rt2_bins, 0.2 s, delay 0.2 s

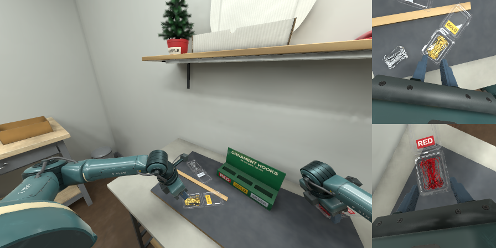R 599 -292 72, 24 -44 -86, -87 -50 1, 67. L 416 201 90, 33 -24 -91, -56 -83 2, 28. Base. Camera 113 41 548, 82 40 -41, 44 -90 0

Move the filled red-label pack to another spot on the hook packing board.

0 115 137 169 129 133 183 106 142 93 125 113 118 77 189 128 128 128
